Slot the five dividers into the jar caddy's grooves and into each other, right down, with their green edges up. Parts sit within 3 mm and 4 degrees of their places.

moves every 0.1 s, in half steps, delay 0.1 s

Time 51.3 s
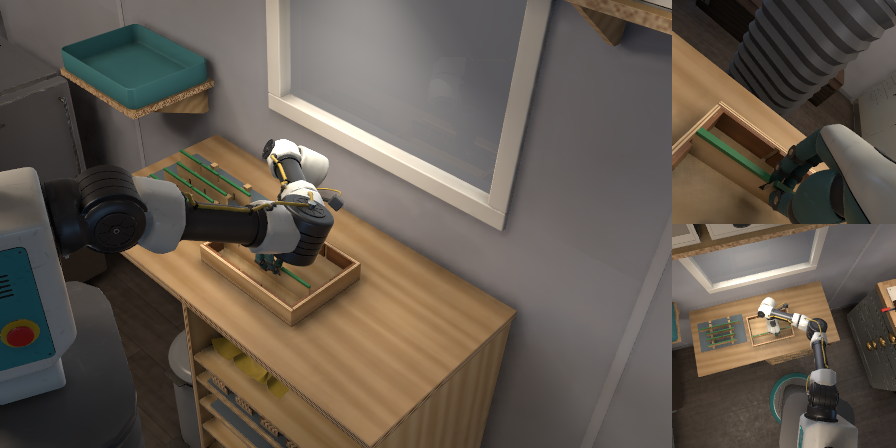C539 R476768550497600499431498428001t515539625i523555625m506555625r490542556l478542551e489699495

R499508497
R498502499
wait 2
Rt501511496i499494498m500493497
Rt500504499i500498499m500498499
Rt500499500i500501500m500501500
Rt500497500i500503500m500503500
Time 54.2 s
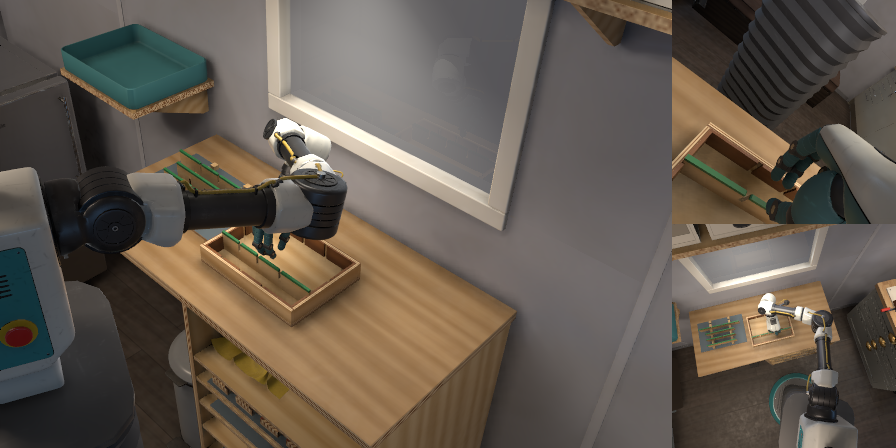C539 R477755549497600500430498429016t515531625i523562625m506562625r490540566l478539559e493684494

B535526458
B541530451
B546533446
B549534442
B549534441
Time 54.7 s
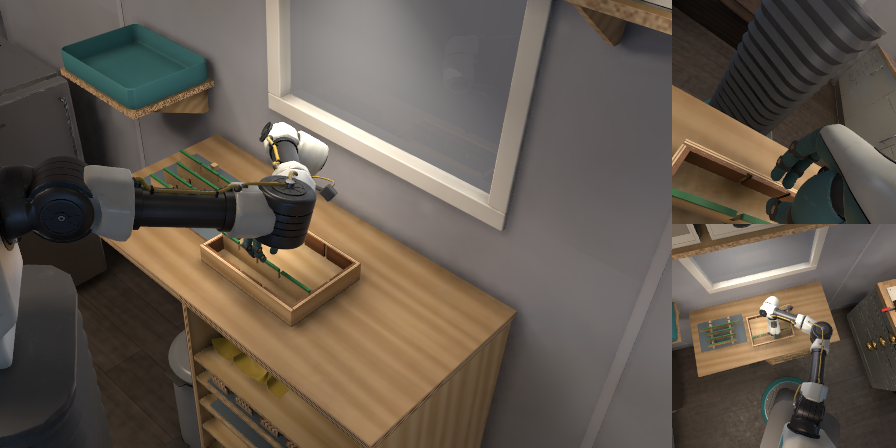C539 R472754546497600500419498442016t515531625i523562625m506562625r490540566l478539559e480684489

B548534442
B548533443
B545531447
B540529452
B533524460
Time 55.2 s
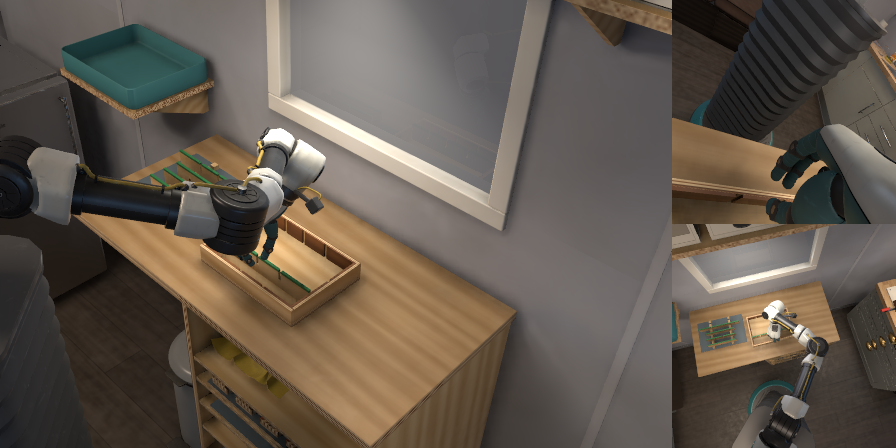C539 R467755542497600501408498461016t515531625i523562625m506562625r490540566l478539559e462684485

B526519468
B518514477
B510508487
hold
hold
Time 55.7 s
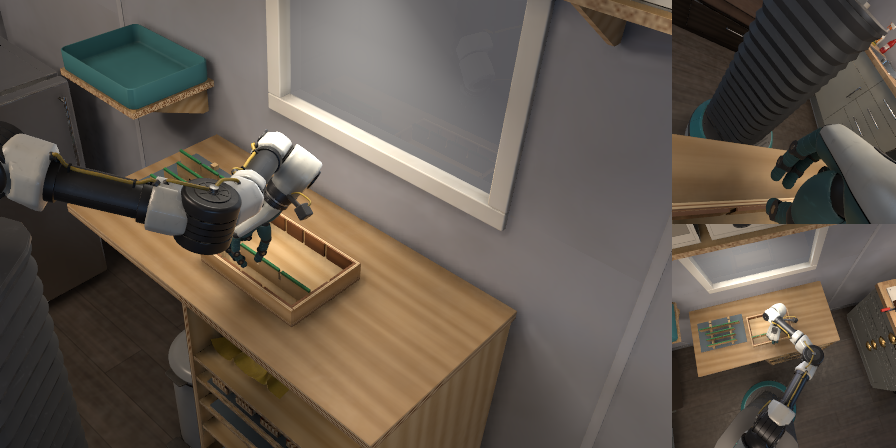C539 R464755541498600501404498471016t515531625i523562625m506562625r490540566l478539559e453684484

hold
hold
hold
hold
hold
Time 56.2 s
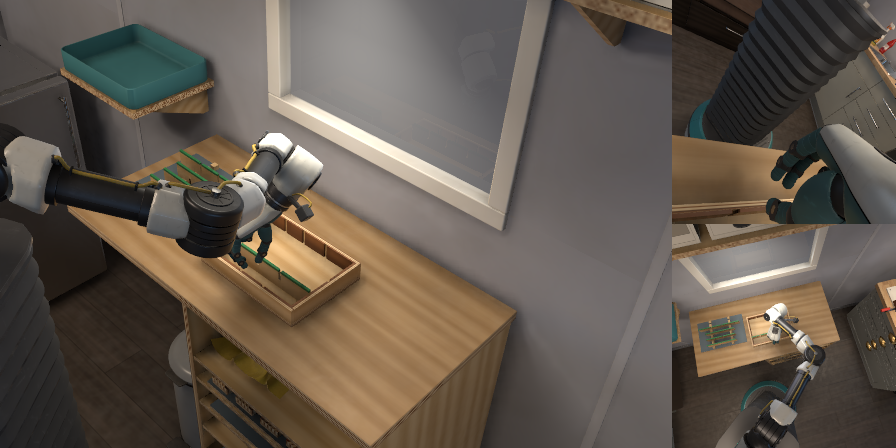C539 R464755540497600501404498471016t515531625i523562625m506562625r490540566l478539559e453684484

hold
hold
R490496513500512500500
R482496529500524500500
R476496544500534500500
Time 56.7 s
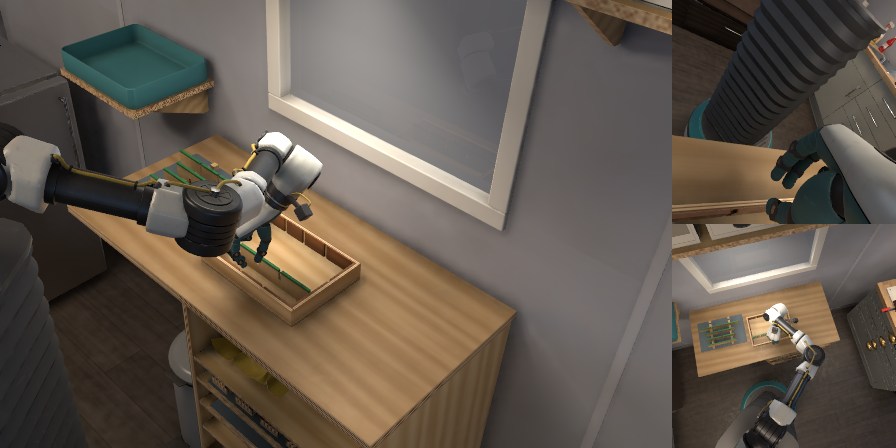C539 R463755541497600501403498474016t515531625i523562625m506562625r490540566l478539559e453684484

R474496550500538500500
R473498552500540500500
R473498552500540500500
R475498553500542500500
R473498552500542500500
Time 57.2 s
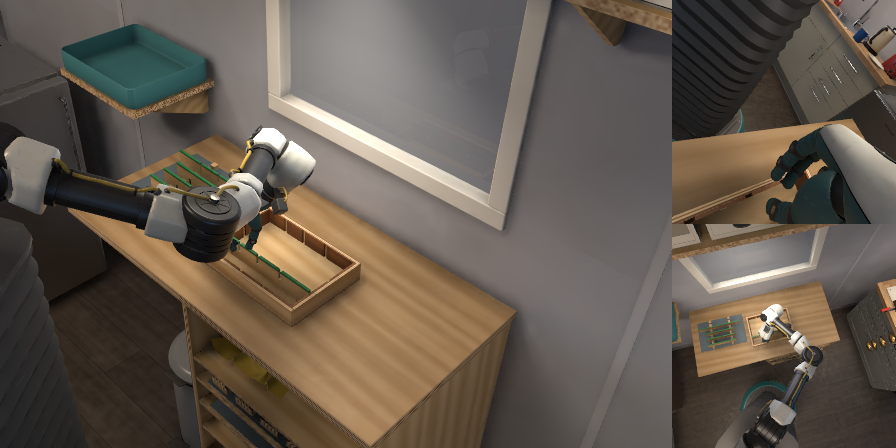C539 R458755554498600501400498506016t515531625i523562625m506562625r490540566l478539559e452688485

R473496552502542501500
R474496550502540501500
R474498547500540500500
R473500549500542500500
R473500549501542498500
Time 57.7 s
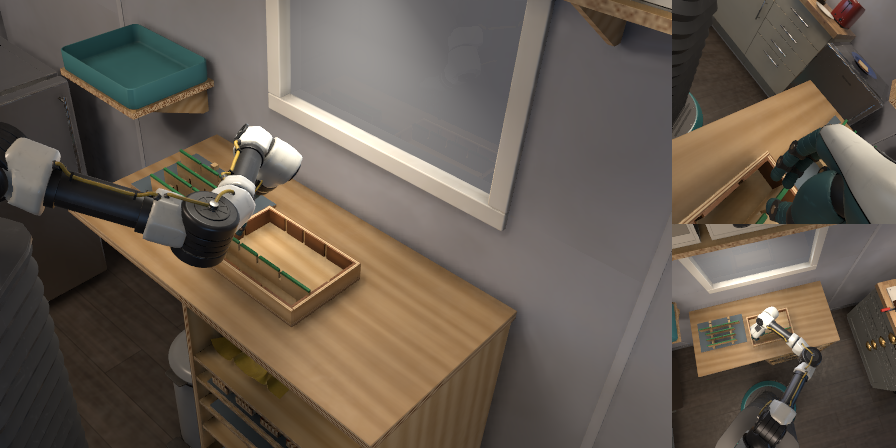C539 R451755567497600502409497542016t515531625i523562625m506562625r490540566l478539559e451691485

R474498547501542498500
R474498547502540501500
R474500547502540501500
R473500549500542500500
R473500549500542500500
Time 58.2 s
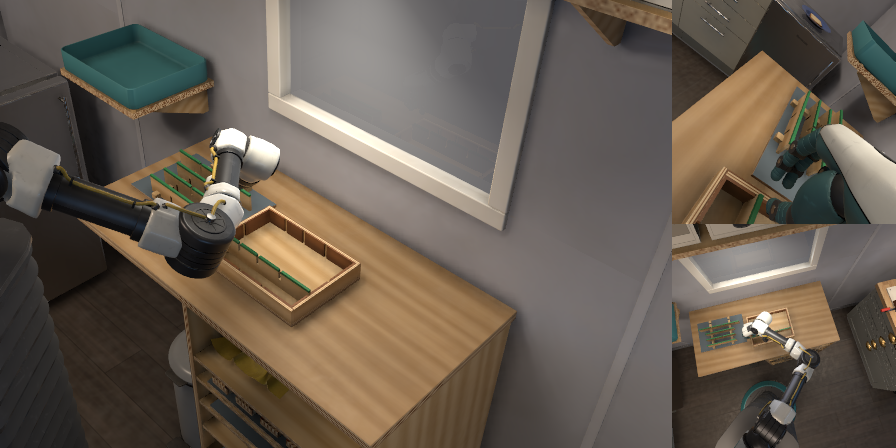C539 R445755579498600503430497572016t515531625i523562625m506562625r490540566l478539559e448698485

R472500546501542498500
R473500544501542498500
R472500546502542501500
R472500546500542500500
R473500544501542498500
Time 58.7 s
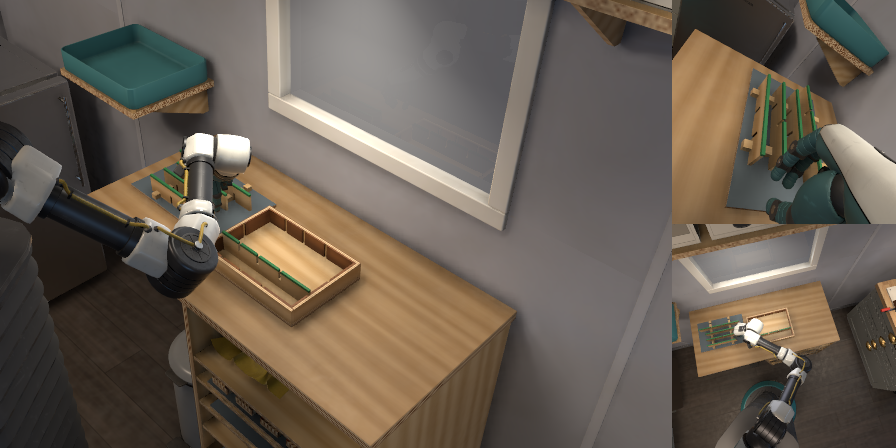C539 R439756591499600503461496592016t515531625i523562625m506562625r490540566l478539559e438714490

R473500544501540498500
R474502543501540498500
R472502542500542500500
R472502542500542500500
R472502542501542498500
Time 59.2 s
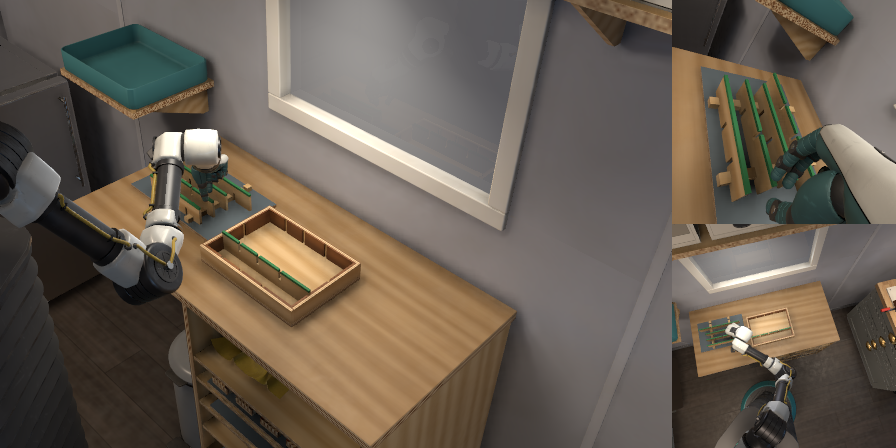C539 R432757602500600504497496600016t515531625i523562625m506562625r490540566l478539559e419730501

R472502542499542497500
R472502542499540497500
R473502540501540498500
R474502538501540498500
R474502538501542498500
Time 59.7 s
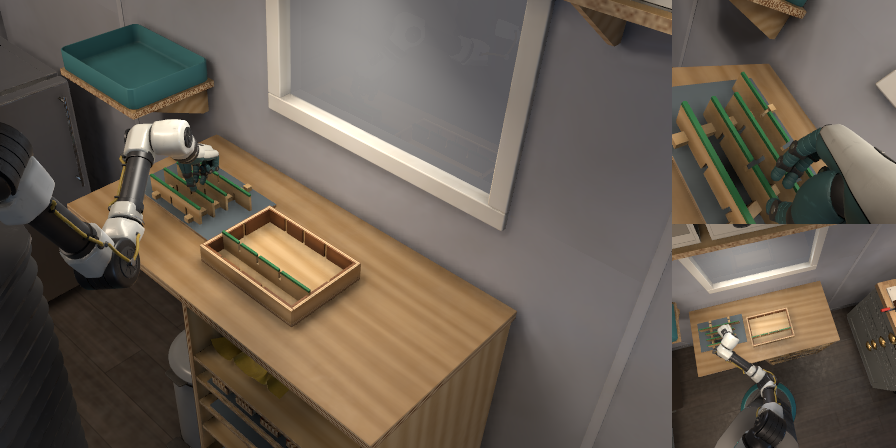C539 R426758613501600504533496594016t515531625i523562625m506562625r490540566l478539559e397737516

R473500540501542498500
R474502535501538498500
R476502532500536500500
R480500525500530500500
R485498517500520500500
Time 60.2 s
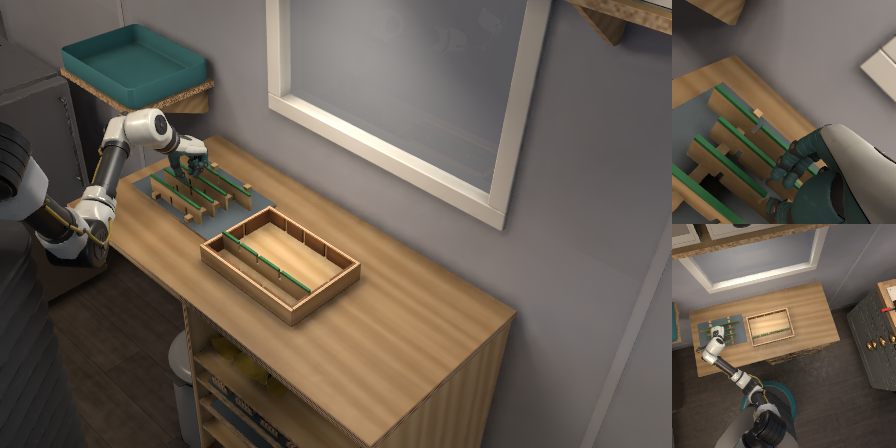C539 R420760623502600504563496577016t515531625i523562625m506562625r490540566l478539559e381734528

R490498508499510497500
hold
hold
hold
R498510499
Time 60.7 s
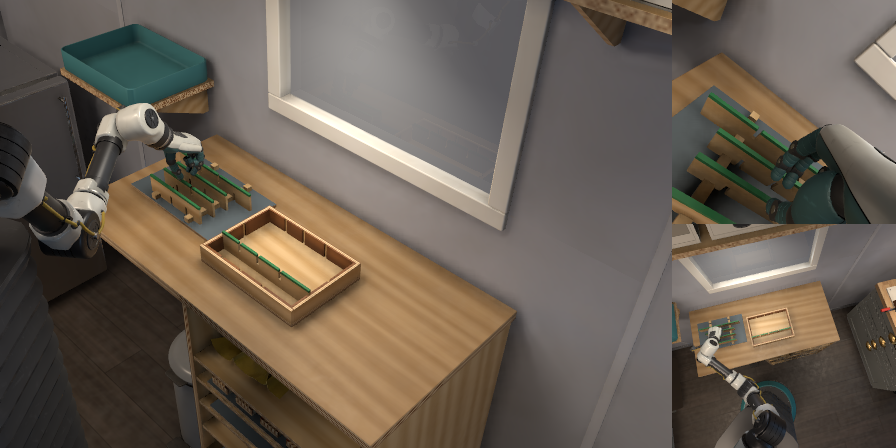C539 R418760626504600503570495571016t515531625i523562625m506562625r490540566l478539559e378733532

R497524498
R497532498
R497530498
R498526499502500501500
R499520497
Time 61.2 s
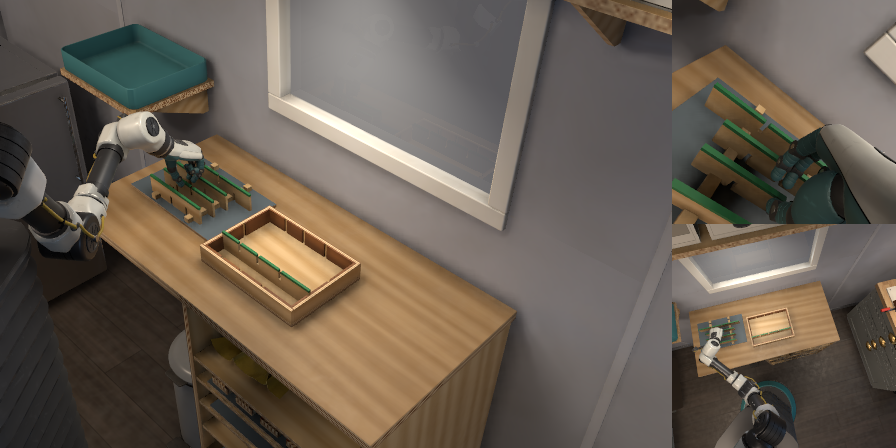C539 R418766626504600503570495571016t515531625i523562625m506562625r490540566l478539559e378733531

R499508497
hold
hold
Rt500507500i500495500m500495500
hold
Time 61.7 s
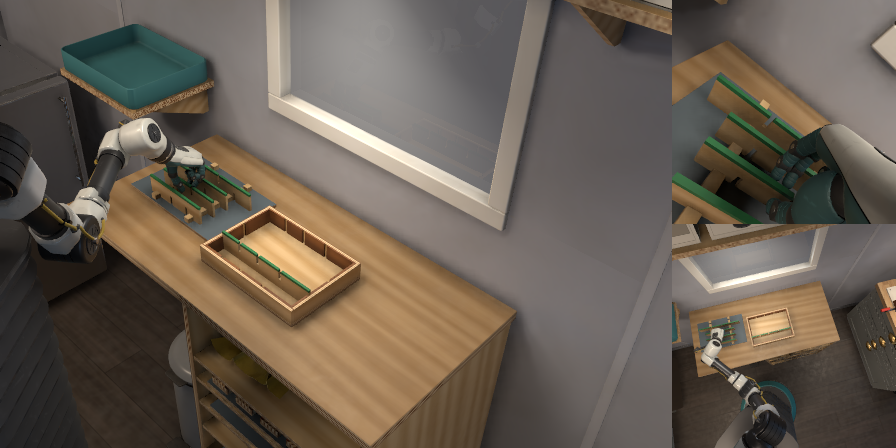C539 R418769626503600503570495571016t515531625i523562625m506562625r490540566l478539559e378734530

R498498499t500507500i500494500m500495500
Rt500507500i500494500m500495500
Rt500503500i500494500m500495500
Rt501506498i500498499m500498499
Rt501512495i499496497m500497497r500500499l501500499
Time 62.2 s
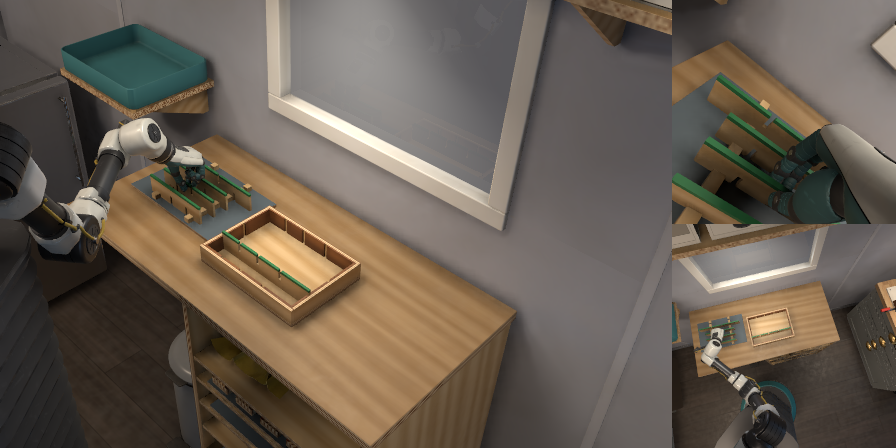C539 R418769626503600504570495571003t514538626i524555626m506556626r490540566l478539559e378734530

Rt502519493i498494497m500495496r500500497l501500497
R497488498t502518493i498492497m499493496
R497472498r500500497
R498452499t502516494r500500497l500500498
R498438499l500500498
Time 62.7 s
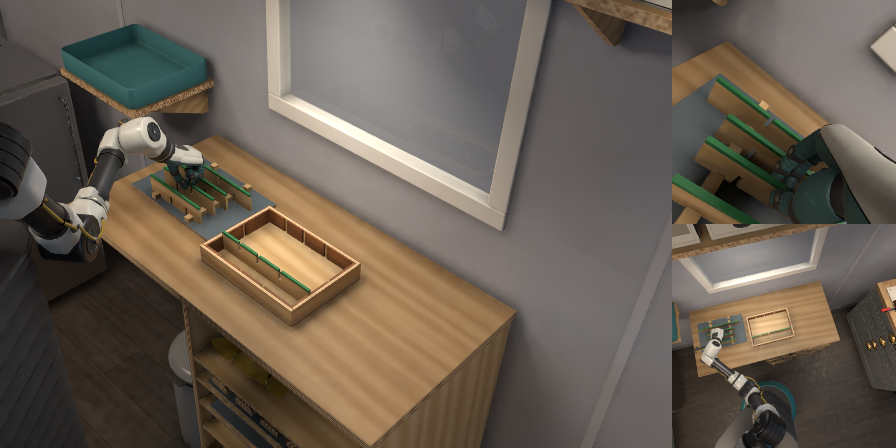C539 R418768626503600503570496571001t515540624i524556626m506556625r490540563l479539556e378734530

R498432499r500500497l500501498
R498436499
R497452498r500501497l500501498
R497474498
hold
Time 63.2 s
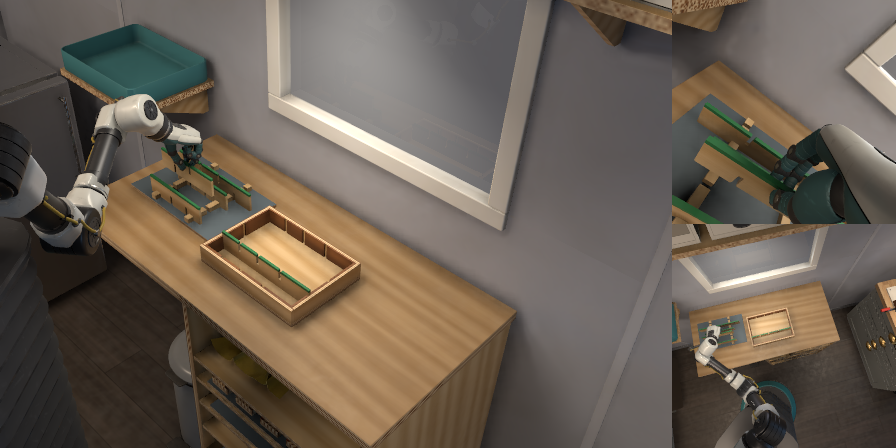C539 R418753626503600504570495571001t515540625i524556626m506556625r491540559l479540553e378732533

Rr499501498l500501498
hold
R499496497
R510498487500490500500i498491496r500502499
R521498473500478500500
R533498461500468500500
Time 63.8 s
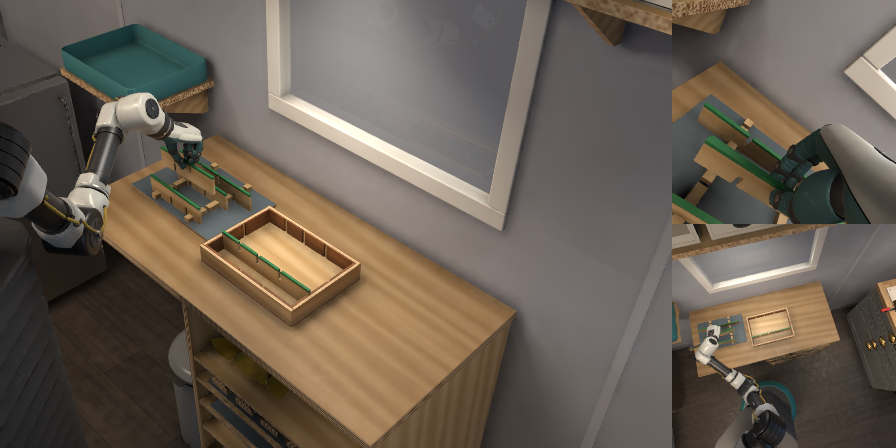C539 R419753624503600503567496574001t515540625i524556625m506556625r490542556l478542551e379732533

R536496456502462501500
R537496455503460499500
R538496453501458498500
R537496455500460500500
R537496455500460500500
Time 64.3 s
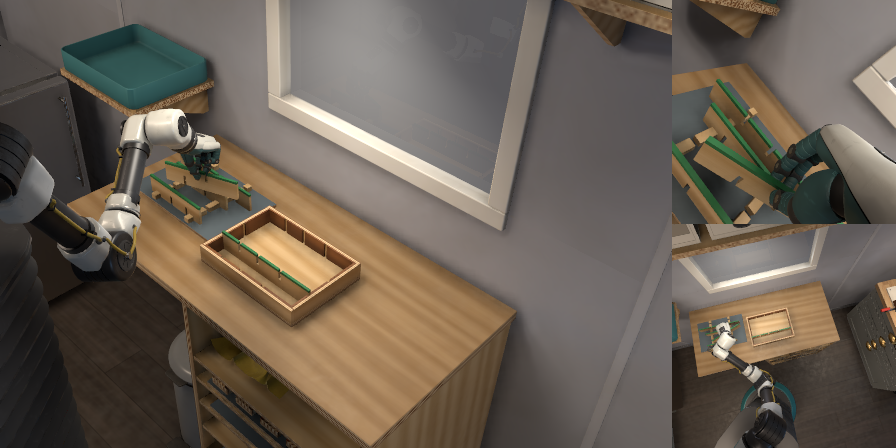C539 R429753614502600505538495592001t515540625i524556625m506556625r490543556l478542551e397736519

R537498455502458501500
R537498455502458501500
R540496454501460503500
R540496454499460502500
R537496455500460500500
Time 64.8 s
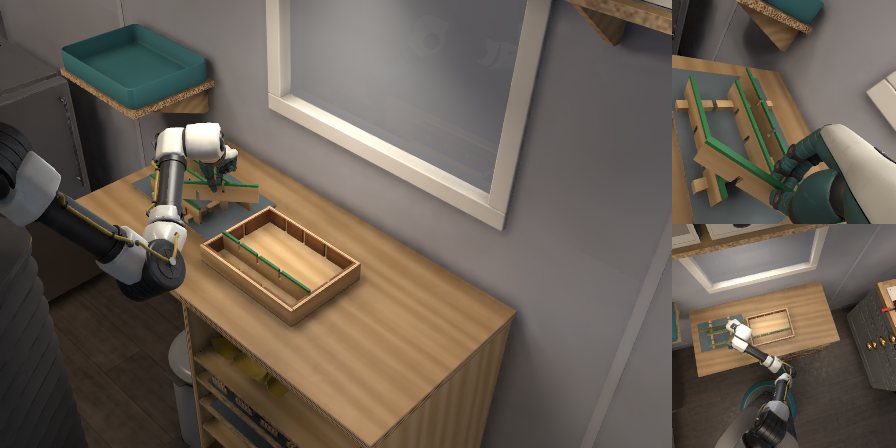C539 R439753602500600506503494600001t515540625i524556625m506556625r490543556l478542551e422728501

R536498456502460501500
R536498456501460503500
R538496457501460503500
R539496456499460502500
R539496456500460500500
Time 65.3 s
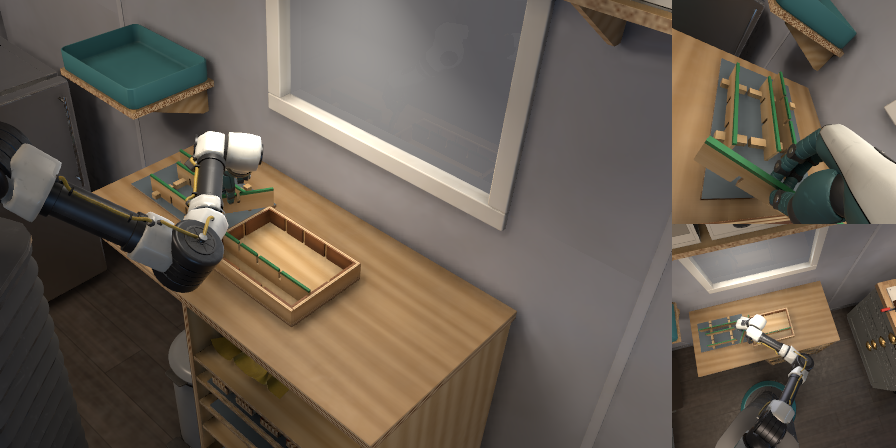C539 R449753591497600505468494594001t515540625i524556625m506556625r490543556l478542551e442708488

R536496456500460500500
R536496456499460502500
R534496460499462502500
R532498463502464501500
R523506470500472500500
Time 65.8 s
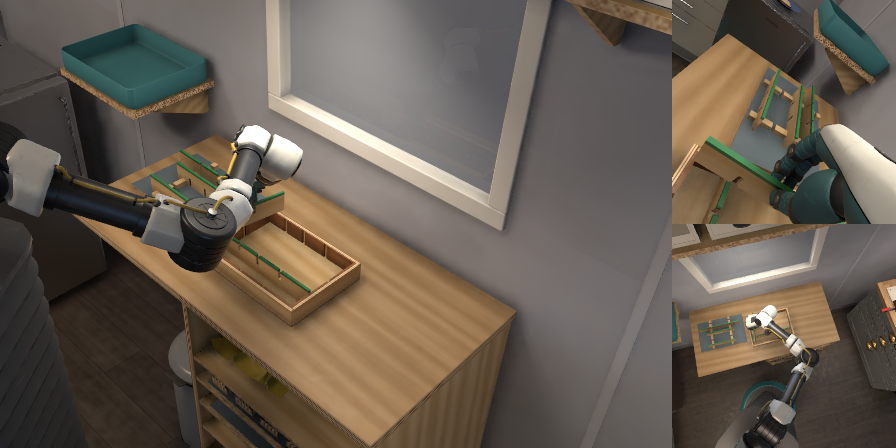C539 R459753580495600504438494578001t515540625i524556625m506556625r490543556l478542551e449696488

R515512479500480500500
R503508490
hold
hold
R496498500499502497500
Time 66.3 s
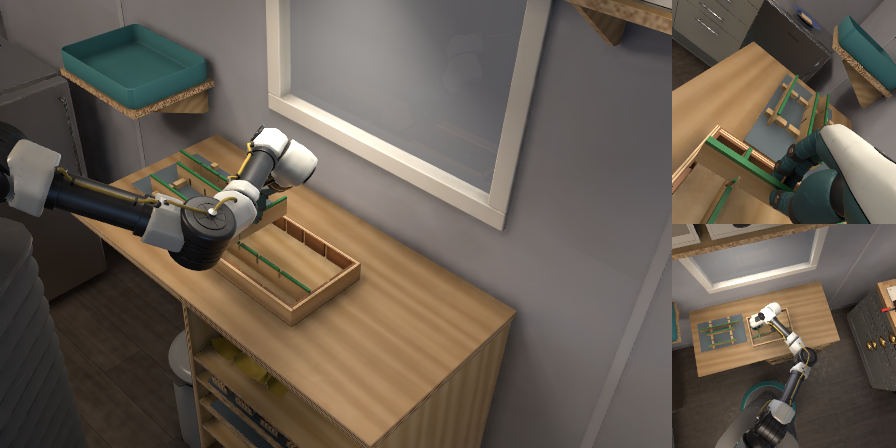C539 R463755577495600504429493570001t515540625i524556625m506556625r490543556l478542551e448697490

R496502500500502496500
R496506500
R498510499
R498514499
R497514501
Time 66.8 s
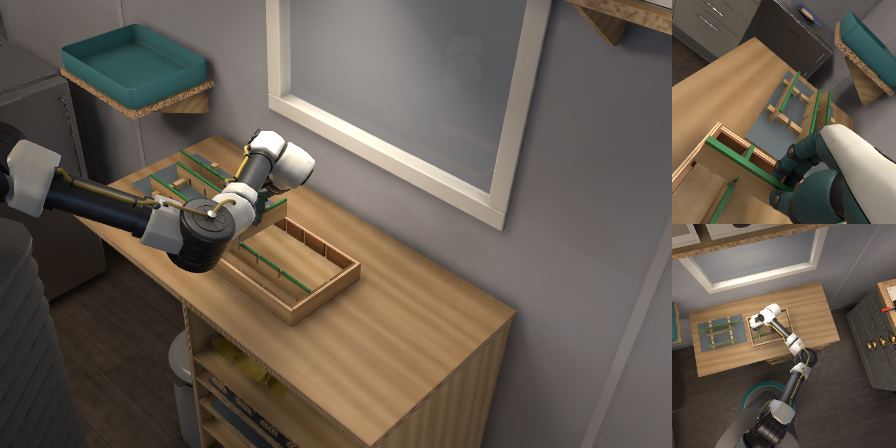C539 R462757577496600504429495571001t515540625i524556625m506556625r490543556l478542551e448697489

hold
R498500499
hold
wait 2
R496498500501500498500
hold
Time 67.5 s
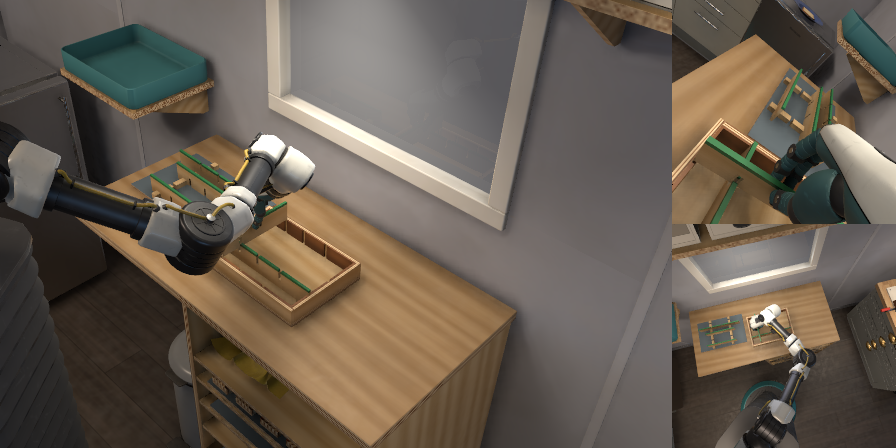C539 R462759577496600504429495571001t515540625i524556625m506556625r490543556l478542551e447699490

R498504499
R498510499
hold
hold
R498496499
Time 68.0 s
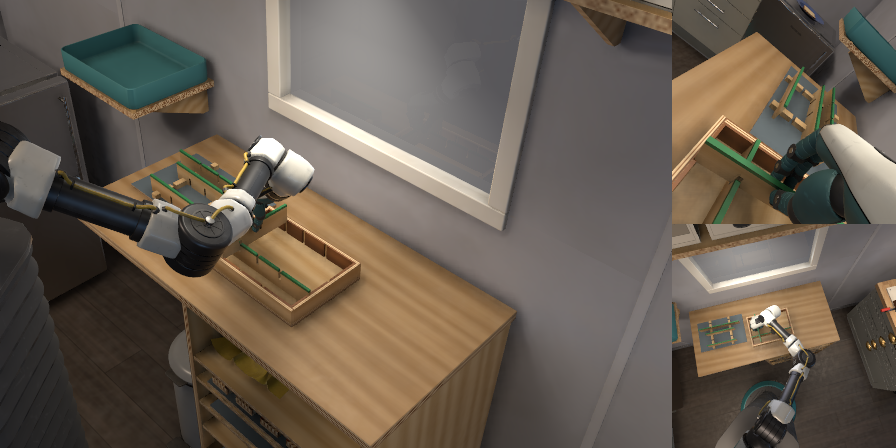C539 R462762577497600505429495571001t515540625i524556625m506556625r490543556l478542551e446701490

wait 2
R498504499499502497500
R497514501
R497520501
R497522501
R498522499
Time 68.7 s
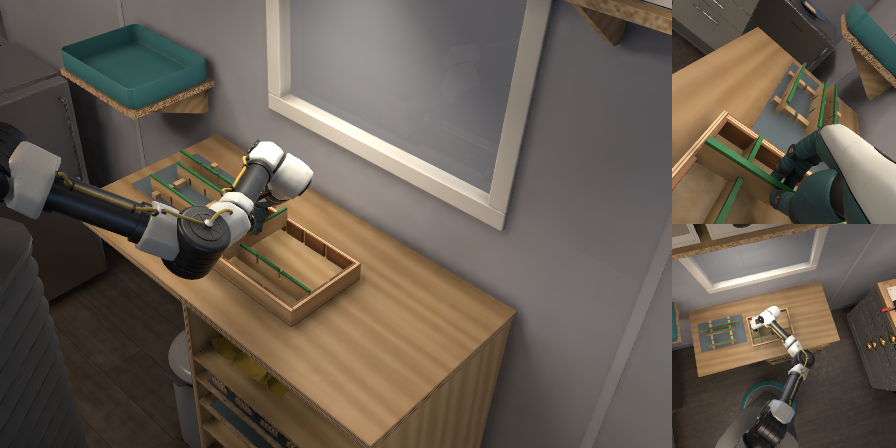C539 R462764577498600504430496571001t515540625i524556625m506556625r490543556l478542551e445703491

R497520498
R498514499
R498508499
hold
hold
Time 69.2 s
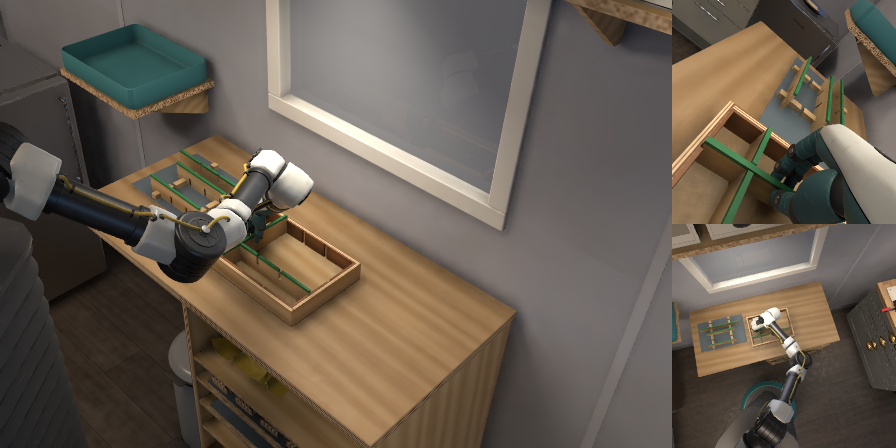C539 R463770577498600504430496571001t514540625i524556625m506556625r490543556l478542551e443706492

R498500499t501512496i498493498m500494498
Rt500504499i499498499m500498499
R498498499t500499500i500501500m500501500
Rt500497500i501503500m500503500
Rt500495500i500505500m500505500
Rt501492500i500507500m500507500r500498504l500499504
R496496500t501494500i500503500m500503500l500499503
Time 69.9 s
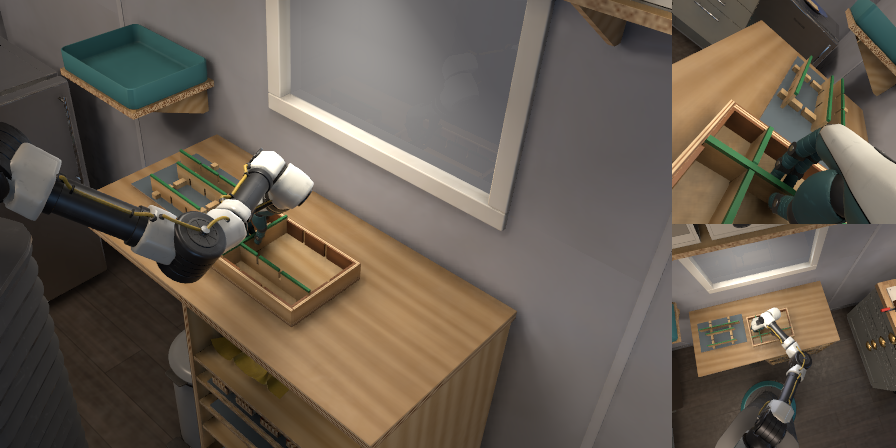C539 R463770577498600504430496571009t514536625i524560625m506561625r490543556l478542551e443707492

Rt501497500r500498507l501498506
Rm501498500r500500504l500500503
Rr500500502l500500503
R498490499r500500502l500500502
R498464499
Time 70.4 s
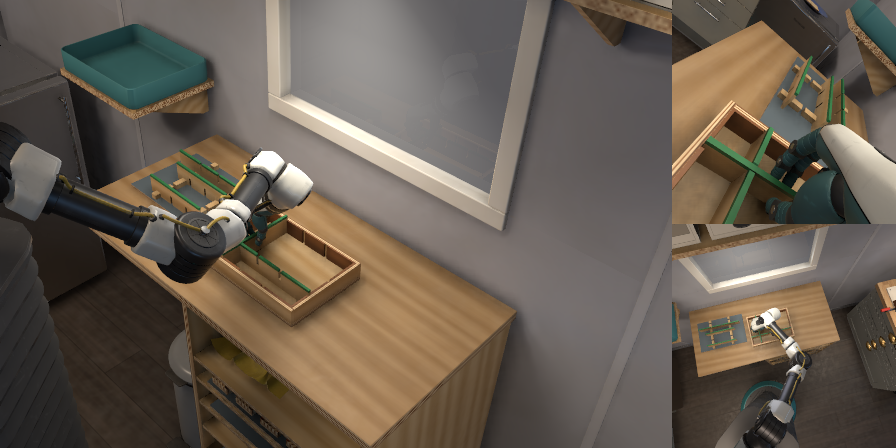C539 R462770577498600504430496571016t515531625i524562625m507562625r490541562l478540557e443707492

R496434502500502500500r500500502
R491424515500510500500r500500502l501500501
R481430531500522500500
R476456544502532501500r500499501
R473482552500538500500l500499501
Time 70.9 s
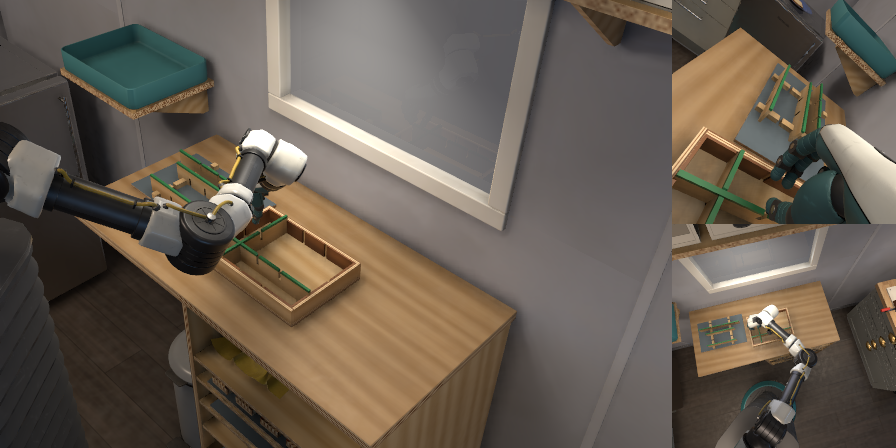C539 R461755581499600504438496578015t515531625i524562625m507562625r490541565l479540559e448698489

R470498557499540502500
R470500557500540500500
R471498555500540500500
R471498555500540500500
R470500557500540500500
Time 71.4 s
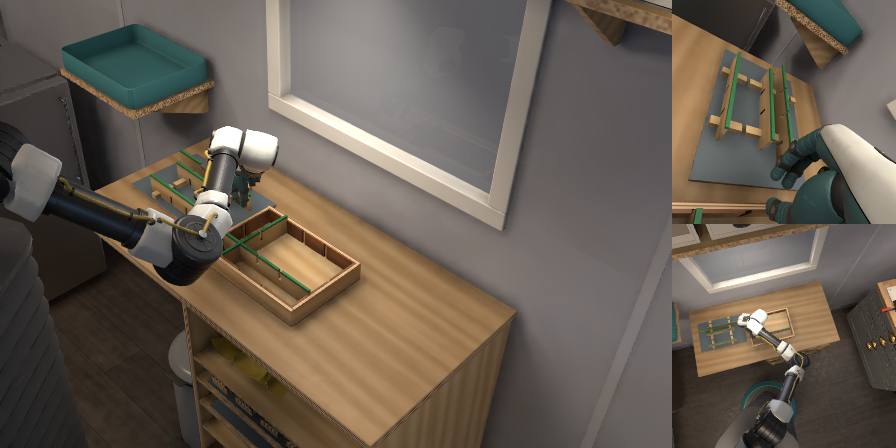C539 R454755595499600504468496595015t515531625i524562625m507562625r490540566l479539560e441709493

R468500556501540498500
R469500554501542498500
R471502555501542498500
R474504554500540500500
R472504553500538500500
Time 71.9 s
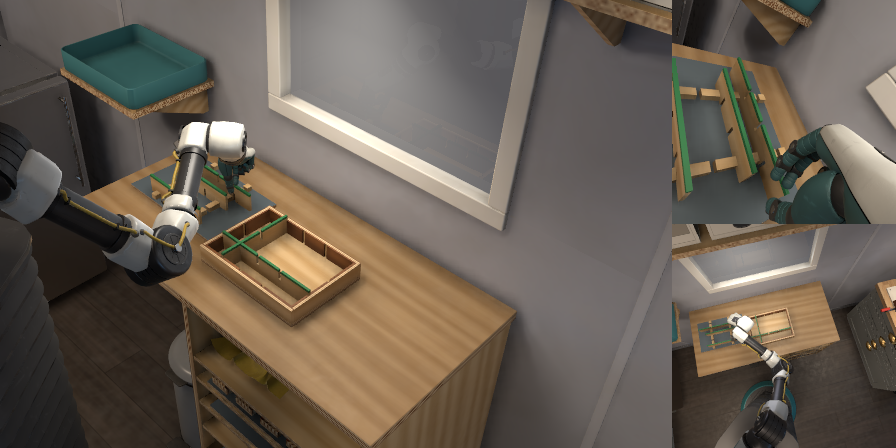C539 R447756609500600505504495600015t515531625i524562625m507562625r490540566l479539560e425724507

R472504553501540498500
R472504553499540497500
R472504553499540497500
R472502553500540500500
R472504553500540500500
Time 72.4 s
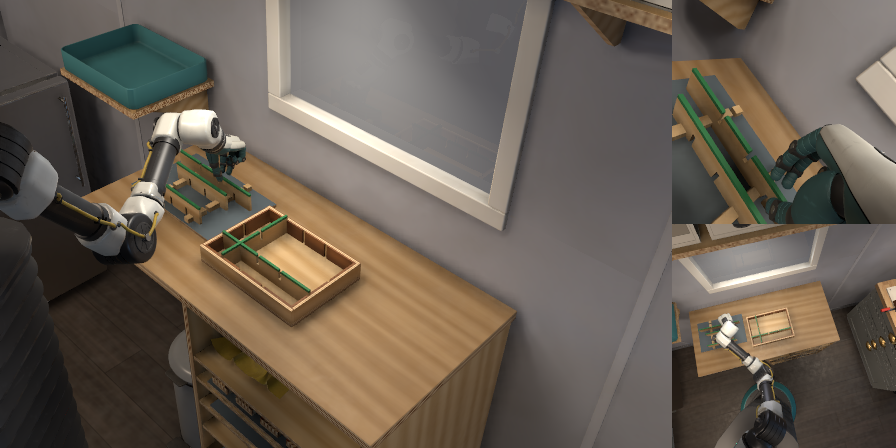C539 R440758623502600504538496592015t515531625i524562625m507562625r490540566l479539560e405730524

R472504553501540498500
R474506550501536498500
R476504544501534498500
R481502535501528498500
R484500526501520498500
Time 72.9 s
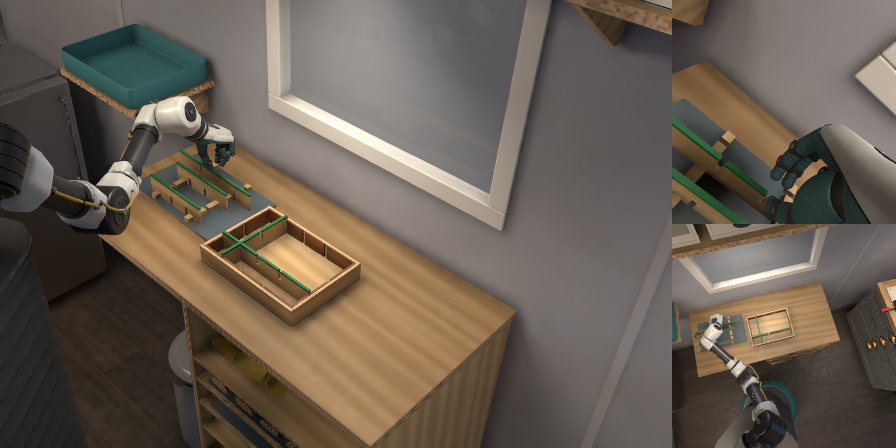C539 R434760637502600503566496575015t515531625i524562625m507562625r490540566l479539560e391724540

R491498511
R495496501
R499496497500500500500
R499496497
hold
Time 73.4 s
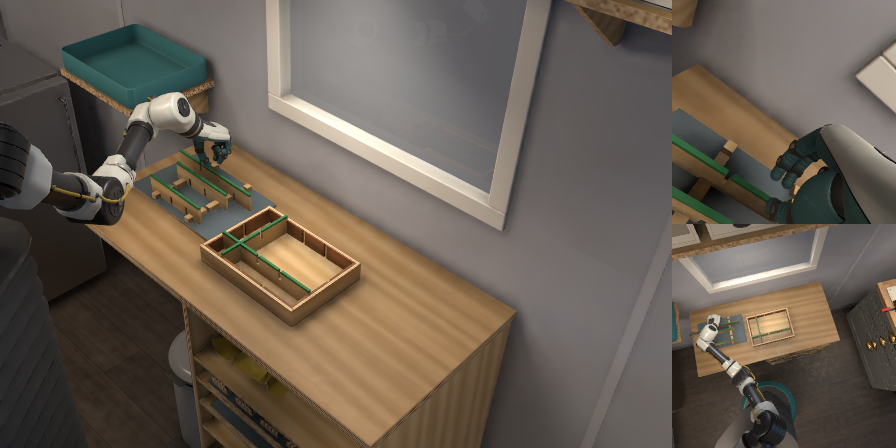C539 R433760639503600503570495571015t515531625i524562625m507562625r490540566l479539560e388722544

hold
R498510499
R498524499
R497532498
R497530498
R497526498
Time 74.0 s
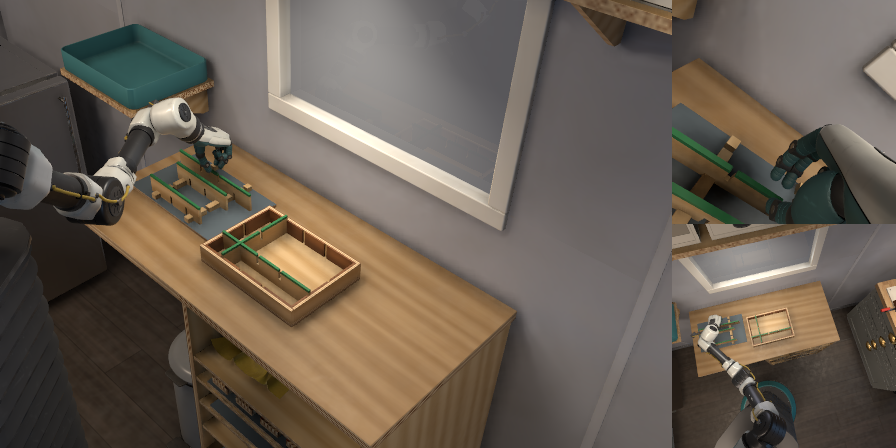C539 R433765639503600503570496571015t515531625i524562625m507562625r490540566l479539560e388722544

R497520498
R497510498
R498502499
hold
Rt500506500i500495500m500495500
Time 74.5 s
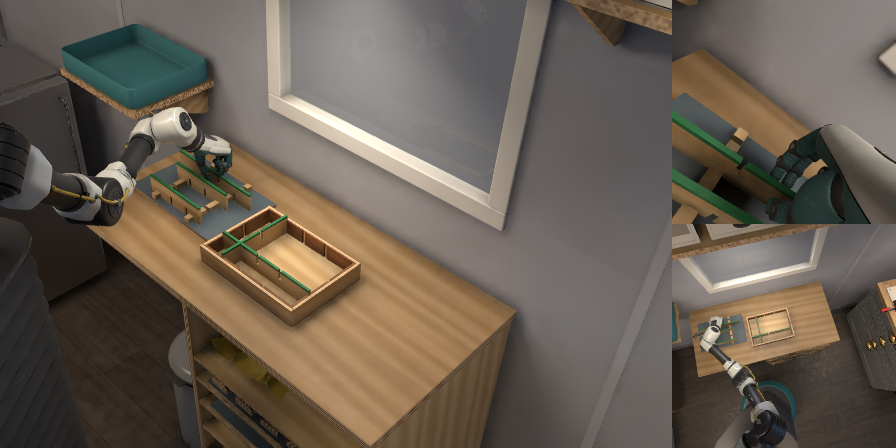C539 R433770639503600503570496571015t515531625i524562625m507562625r490540566l479539560e388722544

hold
Rt500506500i500495500m500495500
Rt500506500i500495500m500495500
Rt500506500i500495500m500495500
Rt500501499m500499500
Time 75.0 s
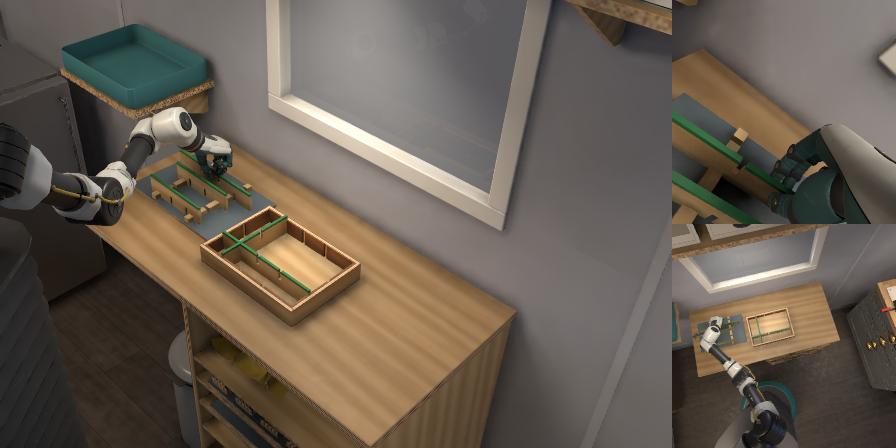C539 R433770639503600503570495571003t515537625i524556626m507556626r490540566l479539560e388722544

Rt500509497i499497499m499497498l500500499
Rt501515494i498495497m499495496r500500497l501500498
R497494498t502519493i498494497m499493496l501500497
R497480498i498493497r500500497
R498462499m499492496r500500497l501500497
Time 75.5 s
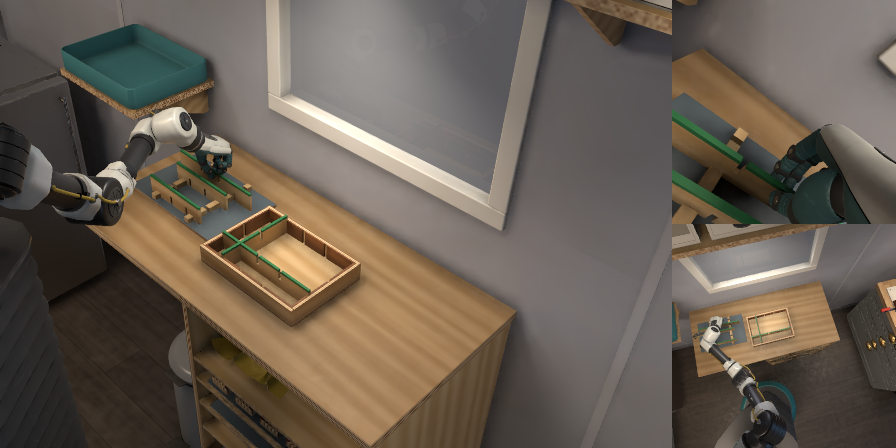C539 R433769639503600503570496571001t515539625i524555625m506555625r490540563l479539557e388722544

R498444499t502516494r500500497
R499434497r500500497l501500498
R498434496r500500497l500500498
R498442499
R498462499r500501498l500501498
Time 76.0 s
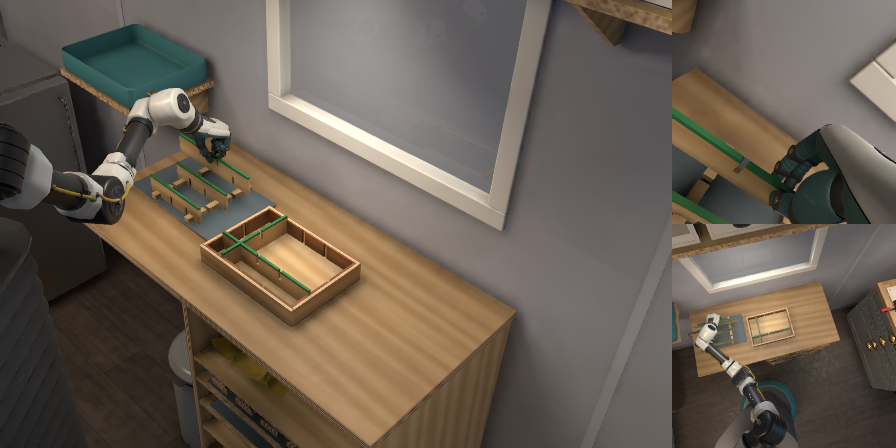C539 R433756639503600504570495571001t515539624i524555625m506555625r491540559l479539554e388721544

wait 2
Rr499501499l500501499
hold
B499499501
Ri498492497r500501499l500501499 B496496506
B492492512
